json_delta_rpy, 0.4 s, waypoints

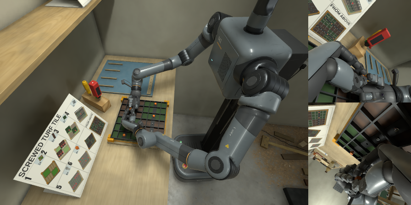R 562 -2 998, 8 92 37, 5 37 -93, 5, tips 17 35 123, 24 57 124, 6 56 125, -13 41 57. L 562 24 1002, -7 -99 -8, -96 5 26, 0, tips 18 -38 124, 24 -55 126, 6 -44 67, -13 -41 60. Base. Camera 448 561 1726, -3 -63 -77, -100 5 0

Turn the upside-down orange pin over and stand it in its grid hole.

{"right": {"position": {"x": 0.1, "y": 0.0, "z": 0.2}, "grip": 0.00, "thumb": {"thumb_x": 1.0, "thumb_y": 13.0, "thumb_z": -4.0}, "index": {"index_x": 0.0, "index_y": -5.2, "index_z": -2.0}, "middle": {"middle_x": 0.0, "middle_y": -8.9, "middle_z": -4.0}, "ring": {"ring_x": 0.0, "ring_y": 2.2, "ring_z": -1.2}}, "left": {"position": {"x": -0.1, "y": -0.1, "z": -0.2}, "grip": 0.06, "thumb": {"thumb_x": -0.7, "thumb_y": 9.7, "thumb_z": 0.1}, "index": {"index_x": 1.1, "index_y": -8.9, "index_z": -0.1}, "middle": {"middle_x": 0.0, "middle_y": 0.0, "middle_z": 3.0}, "ring": {"ring_x": 0.0, "ring_y": 0.0, "ring_z": 3.0}}}
